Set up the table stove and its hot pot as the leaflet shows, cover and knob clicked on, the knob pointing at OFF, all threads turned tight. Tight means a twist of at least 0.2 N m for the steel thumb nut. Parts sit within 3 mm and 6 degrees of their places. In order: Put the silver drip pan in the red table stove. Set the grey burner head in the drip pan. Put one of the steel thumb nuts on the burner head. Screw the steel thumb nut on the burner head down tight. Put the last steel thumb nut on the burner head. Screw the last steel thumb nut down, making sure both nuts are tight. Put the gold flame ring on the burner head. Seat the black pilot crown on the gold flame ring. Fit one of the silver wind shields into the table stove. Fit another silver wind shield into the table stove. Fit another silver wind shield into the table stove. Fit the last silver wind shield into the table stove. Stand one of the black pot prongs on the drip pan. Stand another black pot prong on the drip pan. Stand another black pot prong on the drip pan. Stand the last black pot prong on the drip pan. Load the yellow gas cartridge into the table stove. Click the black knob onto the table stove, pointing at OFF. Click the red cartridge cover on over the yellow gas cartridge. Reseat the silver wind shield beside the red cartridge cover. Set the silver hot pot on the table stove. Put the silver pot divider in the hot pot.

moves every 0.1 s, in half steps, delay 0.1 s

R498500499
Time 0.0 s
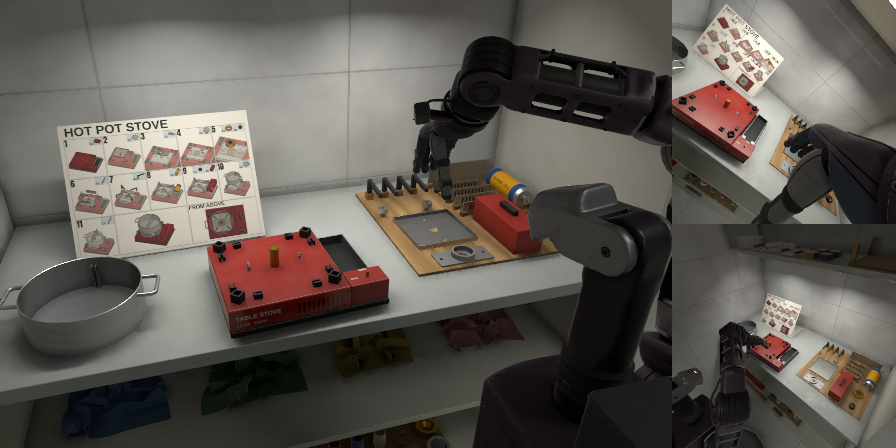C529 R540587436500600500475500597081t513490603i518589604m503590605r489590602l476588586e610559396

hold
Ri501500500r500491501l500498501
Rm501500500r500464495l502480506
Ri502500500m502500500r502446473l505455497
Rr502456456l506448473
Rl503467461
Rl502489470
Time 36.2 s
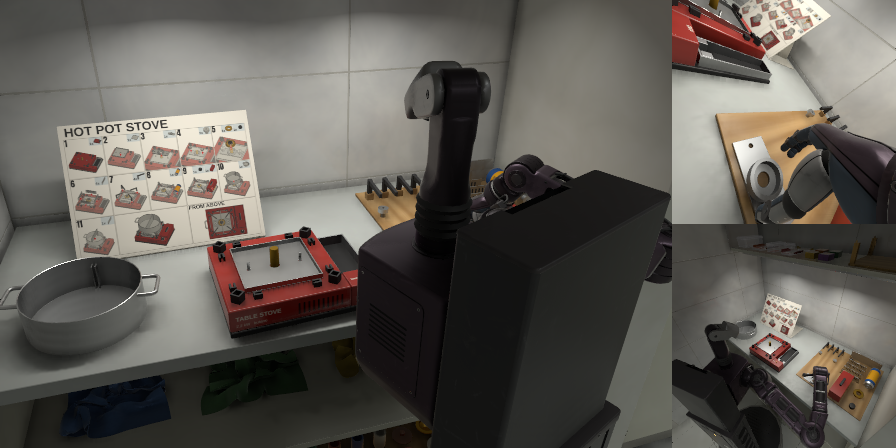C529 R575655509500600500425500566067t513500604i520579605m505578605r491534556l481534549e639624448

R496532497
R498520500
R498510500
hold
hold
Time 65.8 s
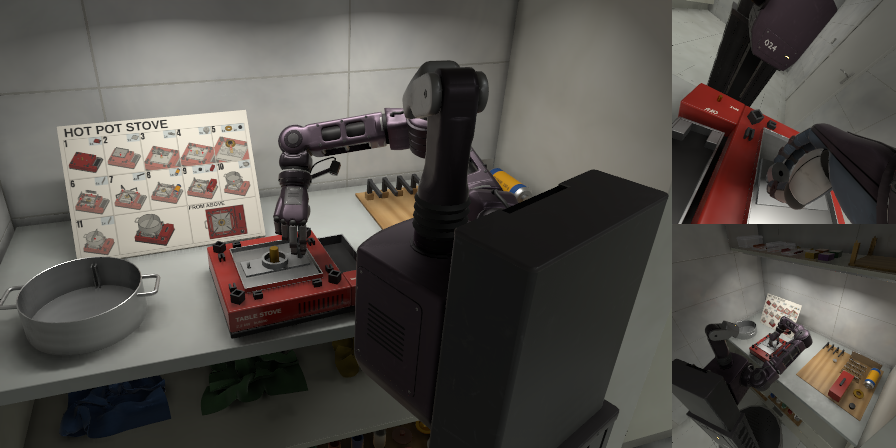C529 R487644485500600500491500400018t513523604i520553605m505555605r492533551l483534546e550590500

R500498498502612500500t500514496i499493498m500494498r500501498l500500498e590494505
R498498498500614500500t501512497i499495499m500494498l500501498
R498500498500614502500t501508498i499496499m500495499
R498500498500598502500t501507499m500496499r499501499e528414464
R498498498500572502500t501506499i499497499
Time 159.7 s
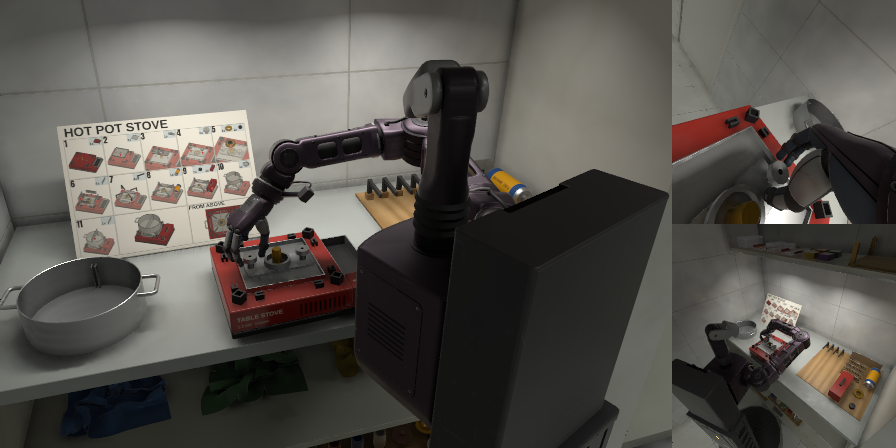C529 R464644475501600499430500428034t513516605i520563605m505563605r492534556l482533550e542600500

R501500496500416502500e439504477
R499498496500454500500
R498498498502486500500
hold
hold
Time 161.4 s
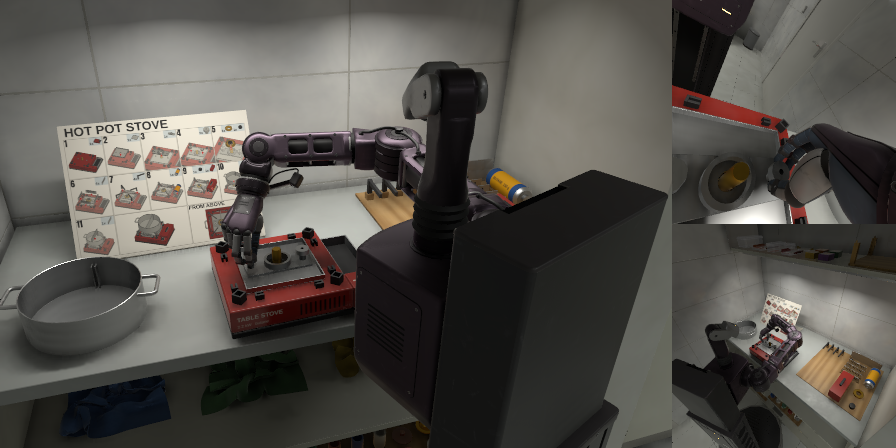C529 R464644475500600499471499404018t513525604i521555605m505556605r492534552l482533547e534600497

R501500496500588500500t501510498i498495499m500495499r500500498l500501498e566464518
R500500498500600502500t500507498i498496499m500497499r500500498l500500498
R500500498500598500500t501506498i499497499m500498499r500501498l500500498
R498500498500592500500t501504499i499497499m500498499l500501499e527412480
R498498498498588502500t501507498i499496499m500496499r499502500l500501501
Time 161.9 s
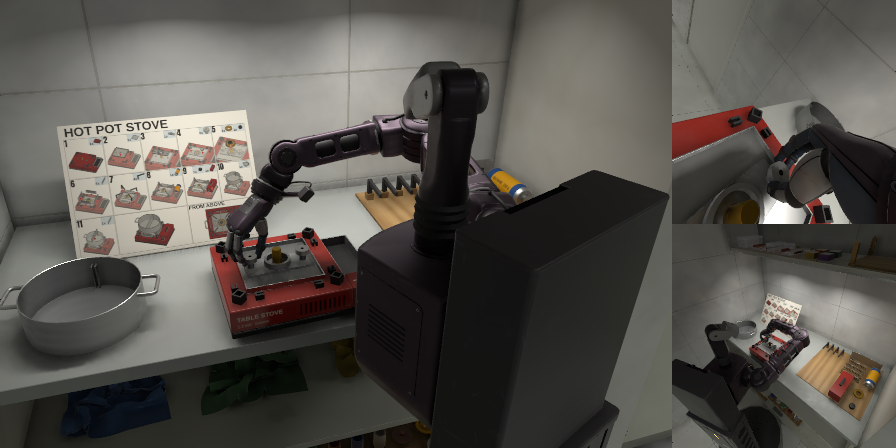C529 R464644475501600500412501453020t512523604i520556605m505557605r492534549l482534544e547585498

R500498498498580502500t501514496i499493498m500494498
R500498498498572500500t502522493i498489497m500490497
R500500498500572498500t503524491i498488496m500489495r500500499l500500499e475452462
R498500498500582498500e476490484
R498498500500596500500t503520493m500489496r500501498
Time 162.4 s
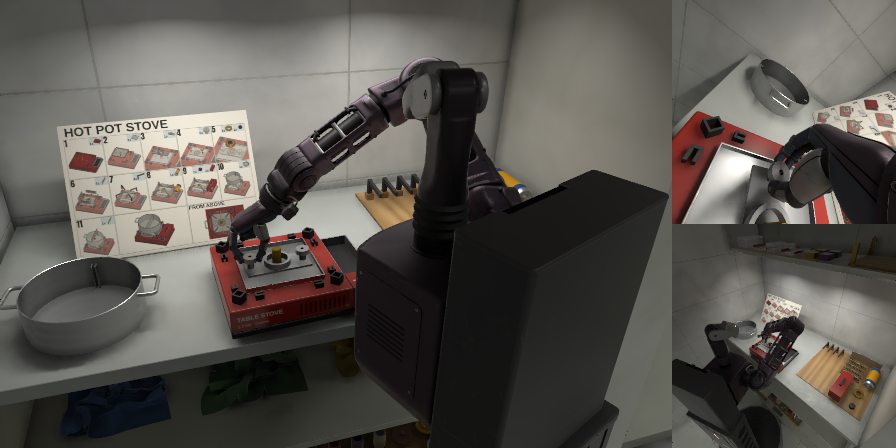C529 R464644475501600500401501512019t512525604i520556605m505556605r491535549l482535544e544567488

R498498500502602502500t503519494i498489497
R498498500502602500500t502518494m500491497e439508477
R498498500500604500500t502516495i498491498m500493498
R500500500500604500500t501513496i499493498m500495498
R500500498500604500500t501510497i499495499m500497499e427490435
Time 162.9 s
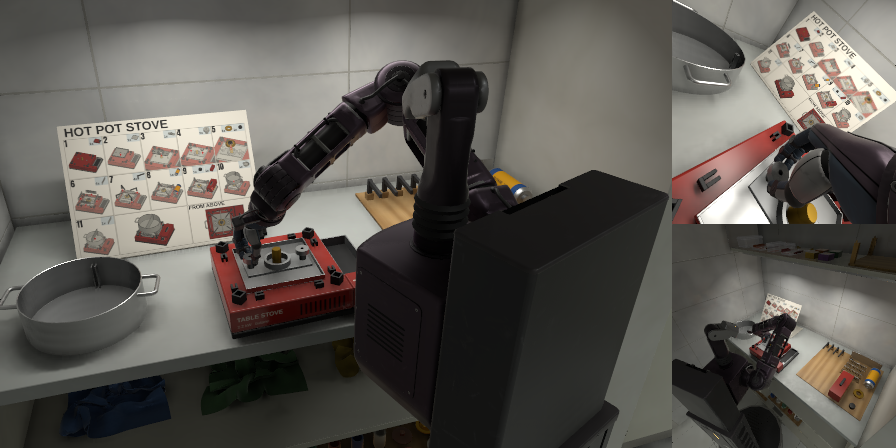C529 R464644475500600499446501584019t513524604i520555605m505555605r491536547l482535543e531568482

R500500498500596500500t500508498i499497499m500498499
R500498498500562500500t501507498
Rt501509498i499495499m500496499
Rt502513497i499493498m500494498
Rt502517495i499492497m500493497
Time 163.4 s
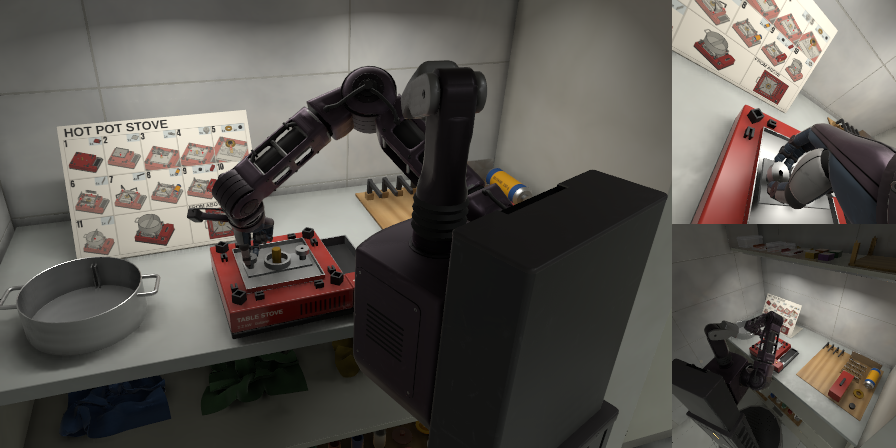C529 R464644475500600499508501600020t512523604i520555605m505556605r491536547l482535543e518568472

Rt502513496i499494498m500495498
Rt501504499i499498500m500499500
Rt500498500i500501500m500501500
Rt500496500i500503500m500504500
Rt500495500i500505500m500505500
Rt500494500i499507500m500506500r500498502l500500501
Rt500496500i500505500r500499503l500498505
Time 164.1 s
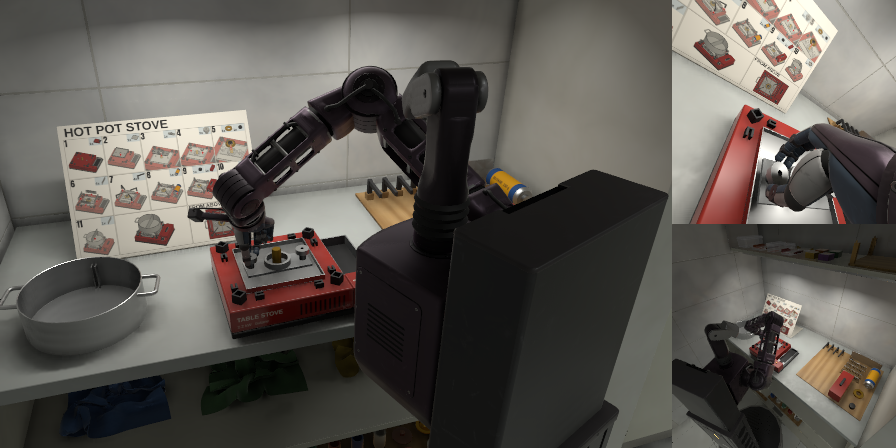C529 R464644475500600499507501600028t512519604i520559605m505560605r491536547l482535543e518568472

Ri500502500m500502500r500498506
Rl500499502
Rr500500503l501500501
R500500498500494500500r500500502l501500501
R500500498500460500500r500500502l501500502e523490511
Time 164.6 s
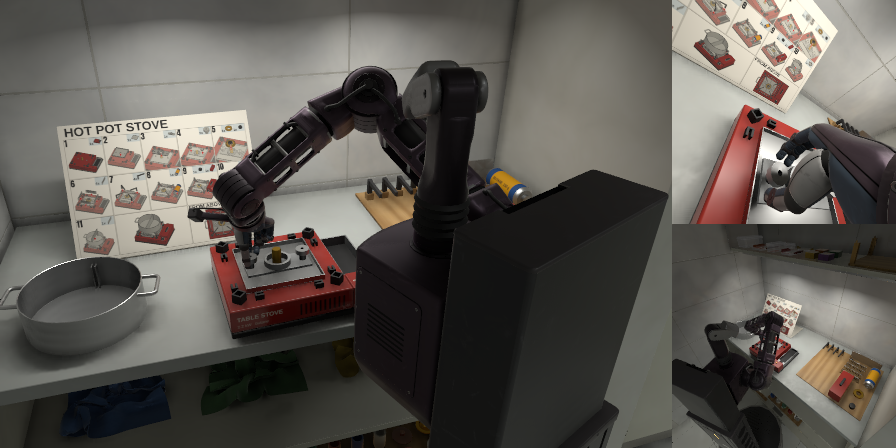C529 R464644475500600499506501600035t512516604i520563605m505563605r491534554l482533548e519568472

R500500498500424500500
R502498498500404500500l500500501
R502498498500398500500l500500501e574526574
R500500498500398500500
R500500500500398502500
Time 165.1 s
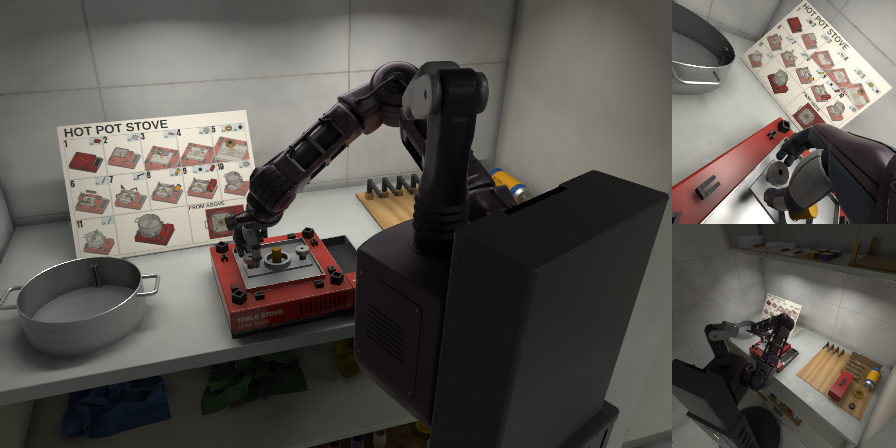C529 R464644475501600500439501579035t512516604i520563605m505563605r491534555l482533550e530568482

R500498498500398502500
R500500498500398502500
R498500498500406502500
R498498500498414502500
R498498500498418500500
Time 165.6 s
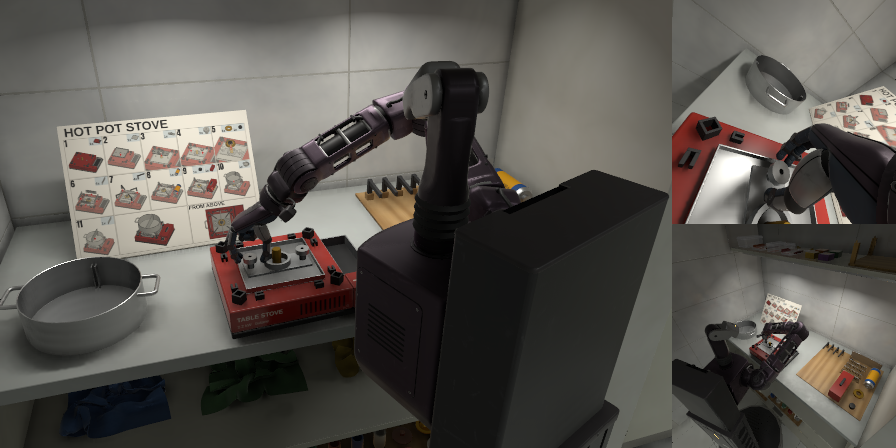C529 R464644475500600500400500504035t512516604i520563605m505563605r491534555l482533550e546577494

R498500500500416500500
R498500498500414500500
R498500498500408500500
R498500498500400502500
R500500498500396502500e433550488
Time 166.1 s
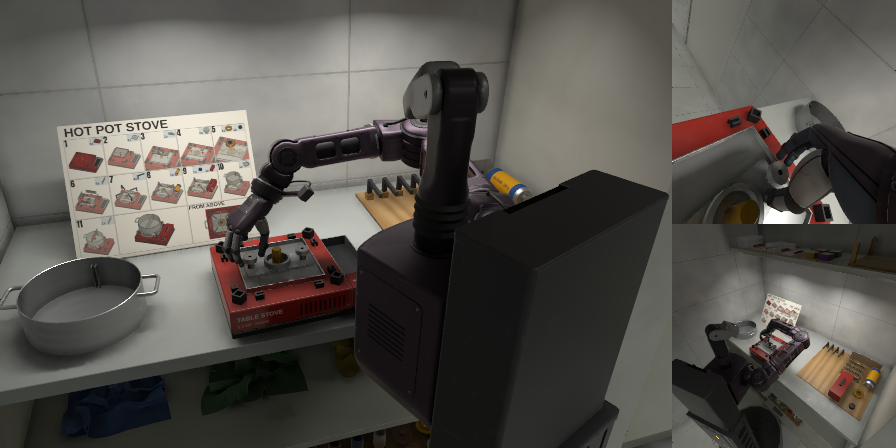C529 R464644475501600500426500433035t512516604i520563605m505563605r491534555l482533550e546595500

R501500496500406500500e429516477
R499500496500442500500
Re481490489
hold
hold
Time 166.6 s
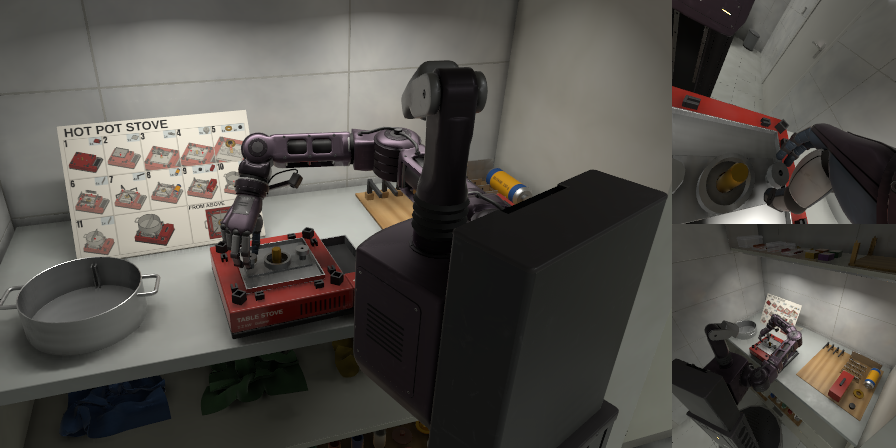C529 R464645475500600499471499404035t512516604i520563605m505563605r491534555l482533550e534600497

hold
Rt500505500i500495500m500495500
hold
Ri500495500m500495500
Rt500504500i500496500m500495500
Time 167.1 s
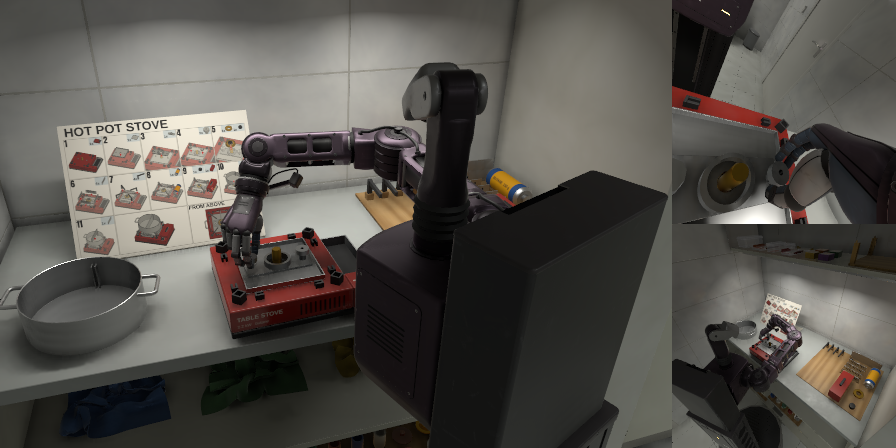C529 R464644475500600499471499404026t512520604i520558605m505559605r491534555l482533550e534600497

Rt501500500i500499500m500499500
Rt501511497i499494498m500495498r500500499l500500499
Rt503526491i498487496m499489495r500500497l501500498
Rt502524491i498488496
Rt503524491i498488496m500489496l501500498
Rt504524491i498487496r500500498l501500498
Rt504522491i498488496r500500498
Rt503520492m499491496r500500498l500500498
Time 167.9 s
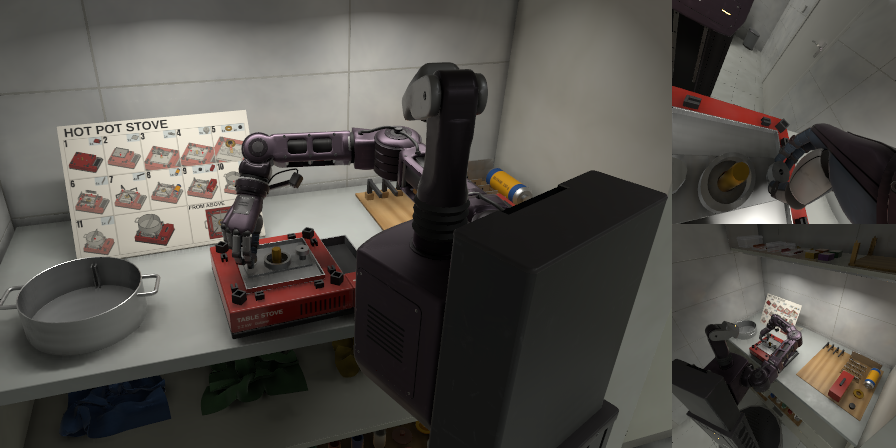C529 R464645475500600499471499404018t512524604i520555605m505555604r492534552l483533547e534600497

R501498496502508500500t503518494i499490497m499492497r500500498l500500498
R501498496502544500500t503516495i499491497m500493497r500500498
R500498498500580500500t503515496i499492498m500494498r500501498l500501498
R500498498500600500500r500501498e567452514
R500500498500600500500t502516495
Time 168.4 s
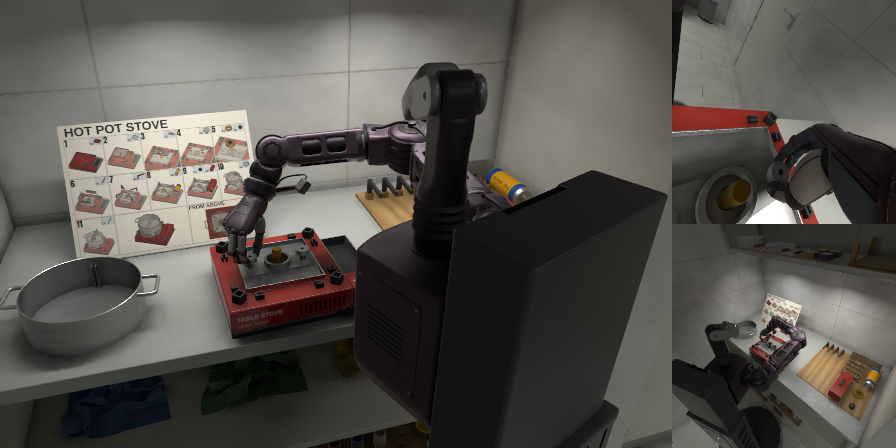C529 R464645475500600500437500422019t512524604i520555605m505555604r492534549l482533544e540598499

R501500496500594500500t502517494i499491497m500493497r500501499l500501499
R499498496500588502500t502516495e511394463
R498498498500580502500t502515495
R500498498500572500500t503517495i499492498m500494498r500501499e473394433
R500498498498568498500e475438452
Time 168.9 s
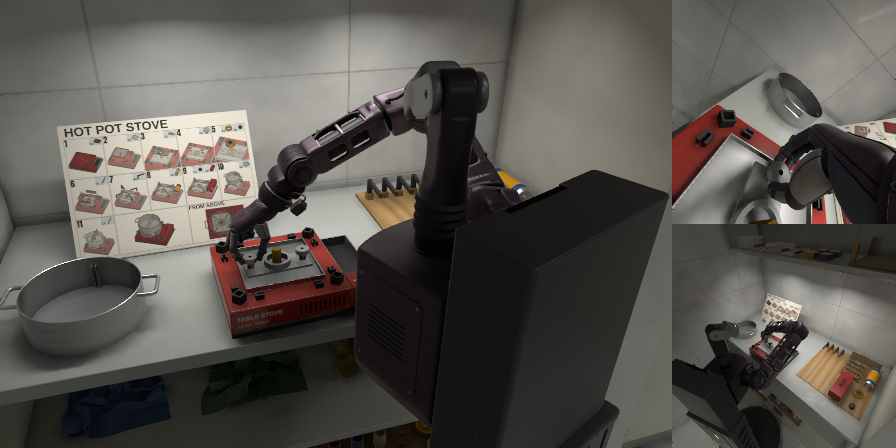C529 R464645475500600500400500495019t512523604i520555605m505555604r492535547l482535543e545570490

R500500498498576498500e481482481
R500498498500592500500
R498498498502600500500
R496498497502604500500t503514495i498491497e442514481
R496498497502604500500e438526485
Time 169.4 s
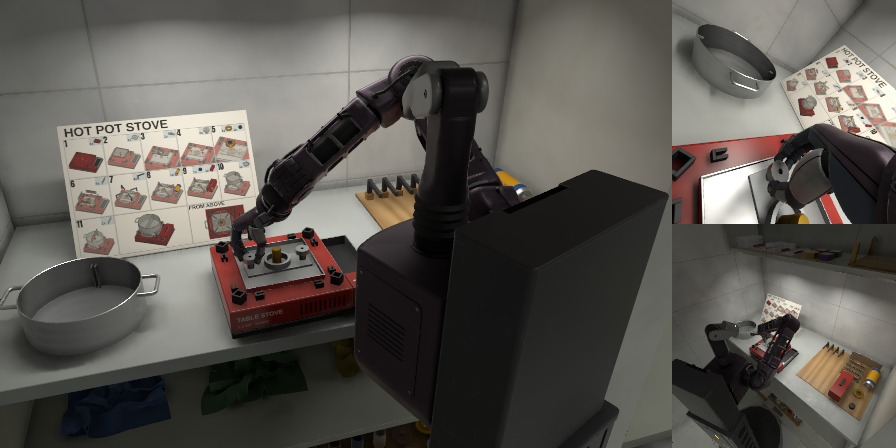C529 R464644475500600500427500568019t512524604i520555605m505555605r492536547l482535543e535567484

R498500500500604500500t503514496i498492498e431508464
R498500498500604498500m500495498e425480430
R498498498500602498500t502517495m500495498
R500498498500576500500e452512467
R500498498500540500500t503515495i499493498m500495498
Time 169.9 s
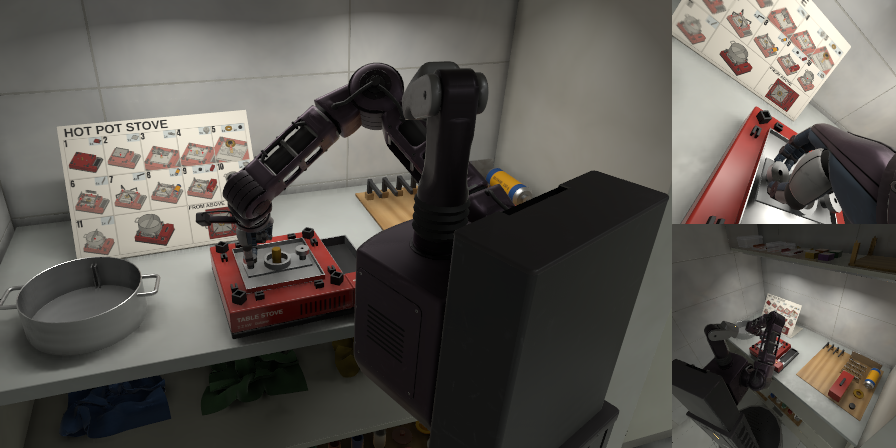C529 R464645475500600500498500600019t512523604i520555605m505555605r492536547l482535543e521567473

Rt503514496
Rt503513496i499494498m500496498
Rt503512496
Rt501506498i500497499m500498499
Rt500499500i500500501m500500501
Rt500498500i500502500m500502500
Rt500496500i500504500m500504500
Rt500495500i500507499m500507499r500500501l500500501
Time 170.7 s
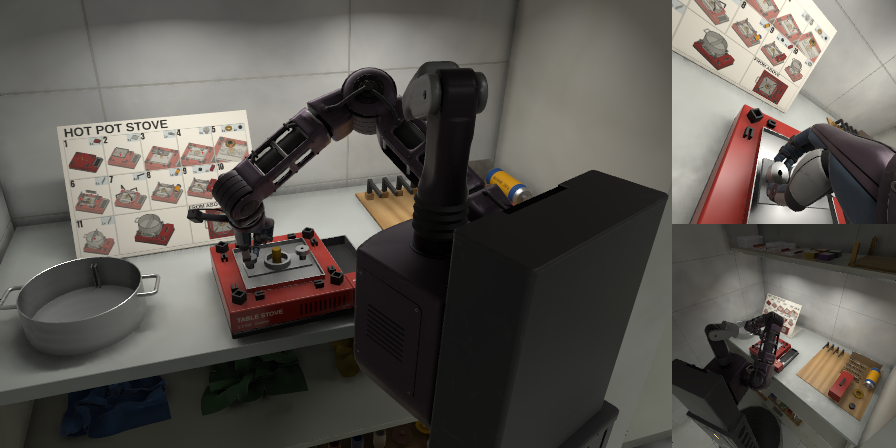C529 R464644475500600500508500600024t512520604i520557605m505557605r492536547l482535543e518568472

Rt501495500m500505500r500499503l500499503
Ri500503500r500497504l501498504
Rt501499501m500501501r500498505l500499504
Rr500500503
Rr500500503l500500502
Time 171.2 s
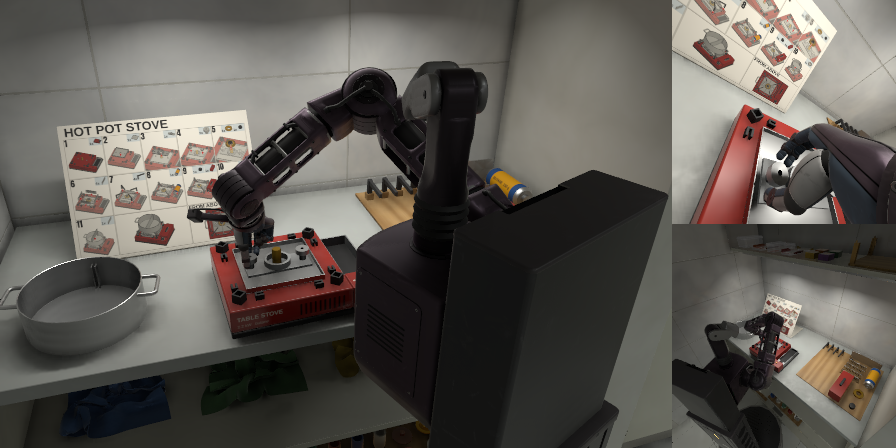C529 R464644475500600500508500600034t513516604i520562605m505562605r492533552l482533547e518568472

R500500498500474500500r500500503e513490506
R500500500500436500500r500500502l500500501
R502500500500408500500r500500502l500500501e559486539
R502500498500398500500e573514565
R501498496500398500500l501500501e579536578
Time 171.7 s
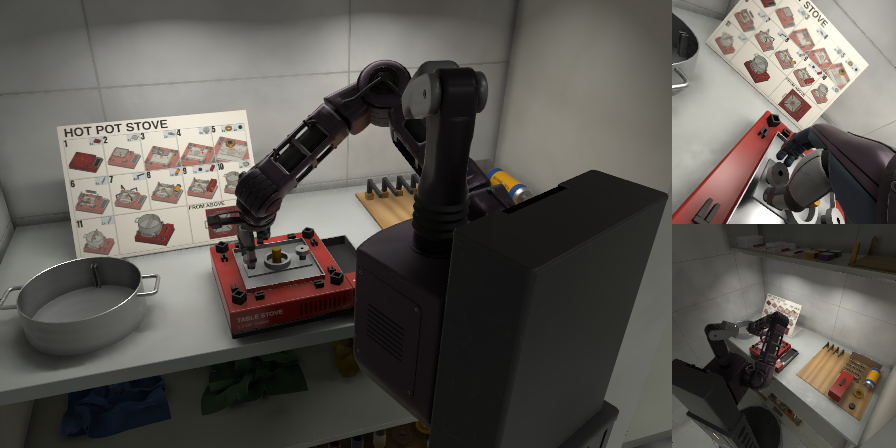C529 R464645475500600500461500592034t513516605i520562605m505562605r492534555l482533549e525566476

R500498498498398502500
R500500500500398502500
R500500498500398502500e563524540
R500500498500402500500
R498498498500412500500
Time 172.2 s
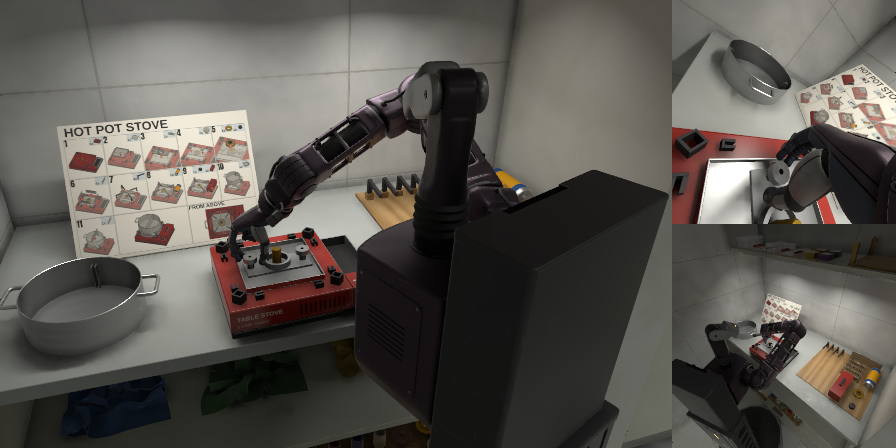C529 R464645475501600500403500526034t513516605i520562605m505562605r492534556l483533550e543574492

R496498499498416502500e525560534
R498498500498416502500
R500500500500416502500
R500500498500410500500
R498500498500404500500
